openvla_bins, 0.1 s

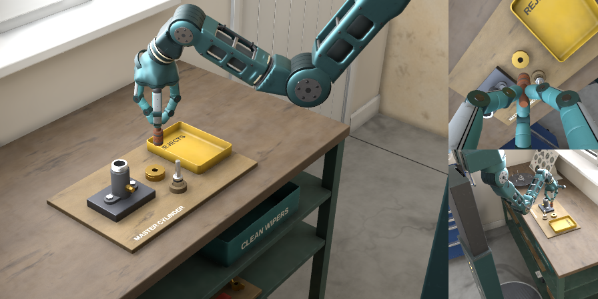R -143 -65 1606, -4 85 53, 90 25 -34, 5, tips 0 -10 152, 10 6 152, -9 5 152. Base. Camera 979, 2 -84 -54

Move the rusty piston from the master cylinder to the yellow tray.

139 127 143 127 131 130 17 128 125 131 132 130 133 124 130 133 128 128 128
